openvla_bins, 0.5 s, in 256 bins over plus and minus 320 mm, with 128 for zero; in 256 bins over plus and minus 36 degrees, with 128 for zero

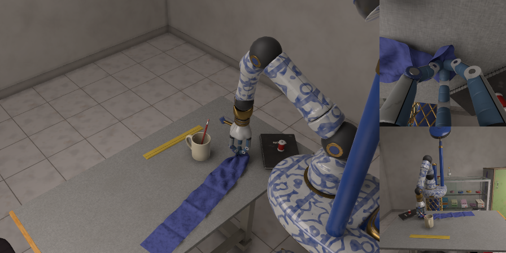R 202 99 1663, 1 78 63, 93 -23 27, 0, tips 0 -7 148, 8 5 148, -4 6 147. Camera 1191, -1 -77 -64

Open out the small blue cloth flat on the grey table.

139 126 142 129 130 126 75 128 128 128 128 128 128 128 128 128
